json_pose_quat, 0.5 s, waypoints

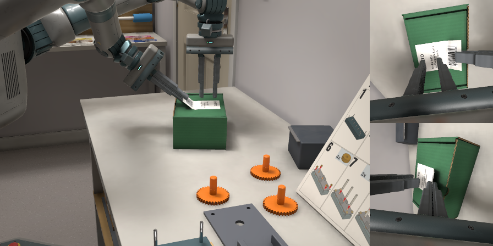R 563 229 117, 77 19 -61, -59 -15 -79, 0. L 631 252 129, -1 0 -100, -97 -25 0, 27. Base. Camera 888 -934 501, -25 90 -36, 96 27 1
{"right": {"position": [0.563, 0.229, 0.117], "rotation": [0.346, -0.707, 0.553, -0.274], "gripper": 0.000}, "left": {"position": [0.631, 0.252, 0.129], "rotation": [0.000, 0.789, -0.614, -0.003], "gripper": 0.027}, "base": [0.000, 0.000, 0.000]}

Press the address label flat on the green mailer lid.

{"right": {"position": [0.562, 0.229, 0.116], "rotation": [0.343, -0.709, 0.552, -0.273]}, "left": {"position": [0.626, 0.246, 0.119], "rotation": [0.000, 0.789, -0.614, 0.001]}, "base": [0.000, 0.000, -0.001]}
